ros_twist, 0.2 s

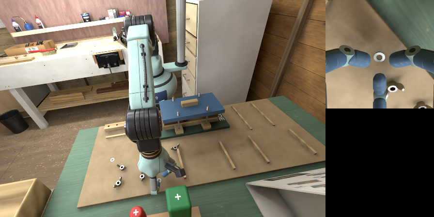R 645 -46 27, 0 0 -100, 31 -95 0, 27, tips 0 -21 133, 19 11 133, -18 11 133. Base. Camera 918 -15 522, -79 4 -61, 14 98 -11

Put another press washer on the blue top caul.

twist: {linear: {x: -0.003, y: 0.004, z: -0.041}, angular: {x: 0.00, y: 0.00, z: 0.00}}
gripper: {position: 0.027}
thumb: {thumb_x: 0.000, thumb_y: 0.000, thumb_z: 0.000}
index: {index_x: 0.000, index_y: 0.000, index_z: 0.000}
middle: {middle_x: 0.000, middle_y: 0.000, middle_z: 0.000}
cmd_vel: {linear: {x: 0.000, y: 0.000}, angular: {z: 0.00}}
